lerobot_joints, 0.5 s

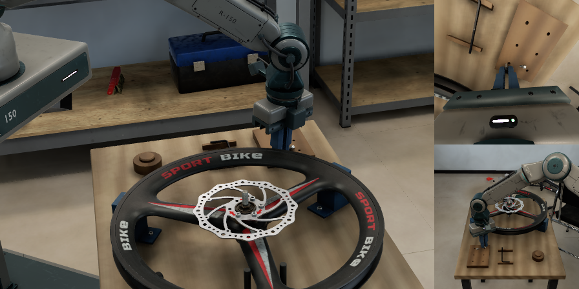R joints 10 65 33 71 -33 57 -126, 671 101 30, -8 4 -100, 45 89 0, 7. Torso joints 556. Camera 1099 -1018 745, -39 77 -50, 90 42 -5
{"j1.pos": 9.5, "j2.pos": 65.4, "j3.pos": 32.9, "j4.pos": 71.4, "j5.pos": -32.5, "j6.pos": 56.6, "j7.pos": -126.2, "grip.pos": 7, "t1.pos": 555.6}

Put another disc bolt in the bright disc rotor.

{"j1.pos": 10.7, "j2.pos": 61.5, "j3.pos": 34.0, "j4.pos": 72.5, "j5.pos": -31.5, "j6.pos": 59.1, "j7.pos": -126.9, "grip.pos": 0, "t1.pos": 555.7}
